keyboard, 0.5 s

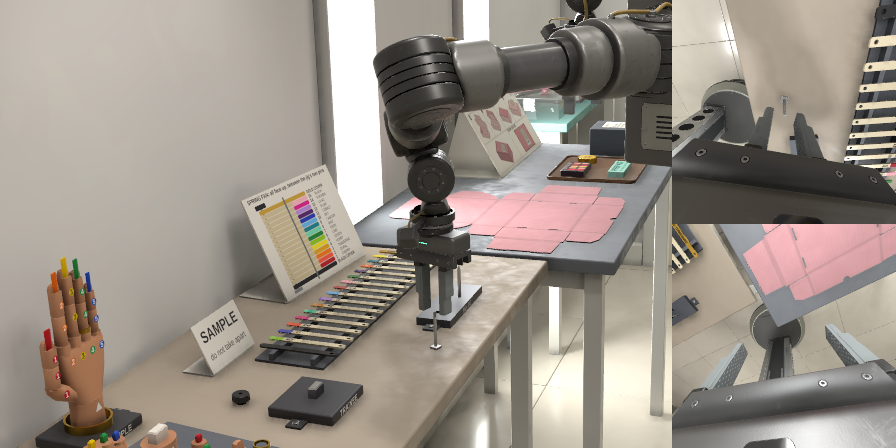R 456 369 2036, 0 100 0, 61 0 79, 110. L 123 590 1569, 0 100 -1, -74 0 67, 30. Camera 665, -2 28 96, 100 6 0

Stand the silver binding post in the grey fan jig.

L> f9 x30
